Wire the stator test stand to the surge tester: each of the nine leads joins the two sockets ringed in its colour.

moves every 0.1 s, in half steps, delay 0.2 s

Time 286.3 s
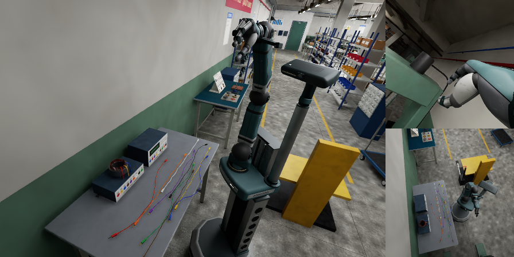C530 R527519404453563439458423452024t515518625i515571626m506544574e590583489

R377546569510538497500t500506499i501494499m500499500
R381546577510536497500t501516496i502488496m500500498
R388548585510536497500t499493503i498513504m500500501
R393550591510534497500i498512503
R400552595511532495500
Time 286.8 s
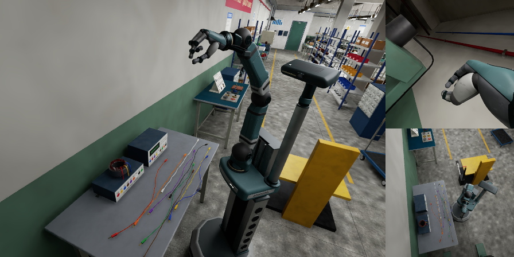C530 R495530419438568461443427462000t516534622i517555623m506543573e590583484

R405554602509532494500
R410556605509532494500
R416560610509530494500
R424562613507528493500
R432564616507528493500
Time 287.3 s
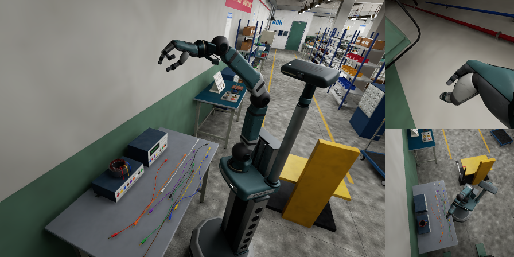C530 R471543442434573484431432474013t515527625i515567626m506543574e588583481

R438564618509526491500
R444568620509526491500
R450572622507526490500
R457574622507524490500
R463576624507524490500
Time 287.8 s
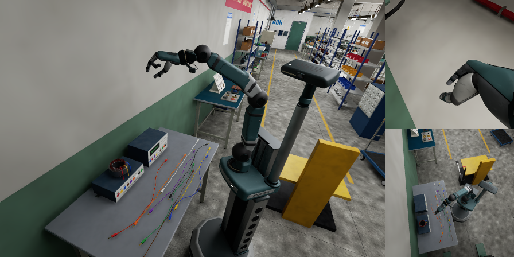C530 R454560470438578504422439487014t515526625i515567626m506543574e584582479

R469580623507522490500
R474582622505522489500
R481586619505520486500
R487588618505520486500
R492592617505518489500
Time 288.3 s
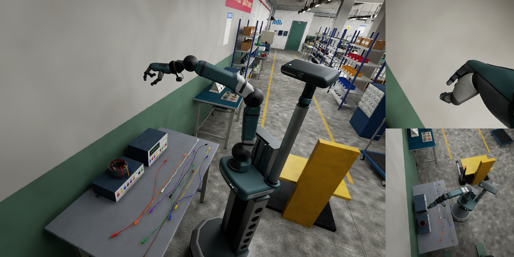C530 R445580500447583520416446500014t515526625i515567626m506543574e579583480

R497596614504518488500
R502598610505516486500
R505600607503516485500
R510604603502514487500
R515608596502514487500
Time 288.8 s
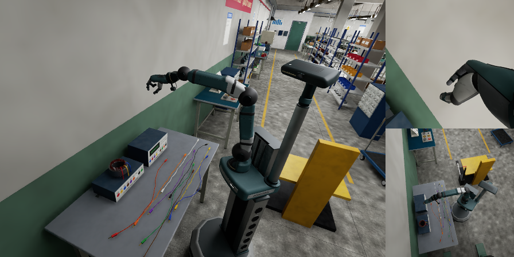C530 R443603528461587530411456512014t515526625i515567626m506543574e572583483

R520612593502512487500
R522614587500512486500
R523616581500510486500
R525620575500508486500
R527626569500508486500
